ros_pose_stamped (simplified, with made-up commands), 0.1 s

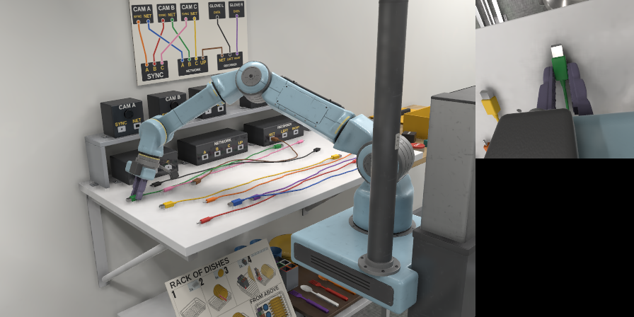R 620 397 875, -1 42 -91, 100 2 -1, 15. Base. Camera -605 1013 1401, 74 -60 -30, -64 -77 -4
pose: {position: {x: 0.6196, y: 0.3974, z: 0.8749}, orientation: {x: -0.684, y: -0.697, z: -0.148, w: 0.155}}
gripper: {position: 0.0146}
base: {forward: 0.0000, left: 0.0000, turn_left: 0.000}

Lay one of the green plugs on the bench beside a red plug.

pose: {position: {x: 0.6175, y: 0.3995, z: 0.8839}, orientation: {x: -0.684, y: -0.697, z: -0.147, w: 0.156}}
gripper: {position: 0.0000}
